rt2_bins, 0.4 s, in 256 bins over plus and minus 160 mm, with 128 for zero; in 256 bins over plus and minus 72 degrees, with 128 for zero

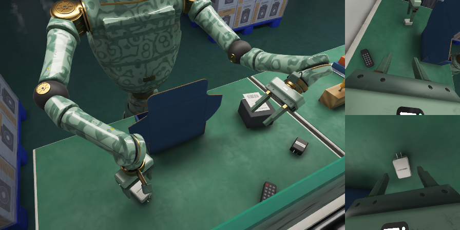R 582 -210 864, 0 0 -100, 35 -94 0, 77. L 605 218 1021, 0 -77 -64, -100 0 -1, 54. Base. Camera 916 -237 1536, -62 28 -73, 43 90 -1

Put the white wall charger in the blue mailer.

0 128 128 97 128 128 127 77 128 128 128 128 128 128 131 128 128 128
